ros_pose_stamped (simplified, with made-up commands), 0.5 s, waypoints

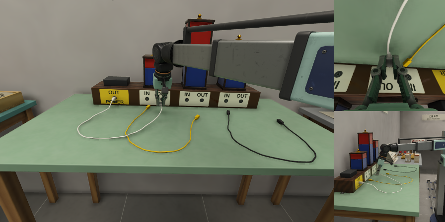R 436 -722 54, 5 -29 -96, 99 16 0, 13. Camera 430 -9 310, -3 -92 -39, -100 2 3
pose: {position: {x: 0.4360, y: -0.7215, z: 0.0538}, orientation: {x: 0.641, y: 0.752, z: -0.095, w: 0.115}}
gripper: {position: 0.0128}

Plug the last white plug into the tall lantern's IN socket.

pose: {position: {x: 0.3143, y: -0.7423, z: 0.0524}, orientation: {x: 0.696, y: 0.702, z: -0.106, w: 0.106}}
gripper: {position: 0.0000}
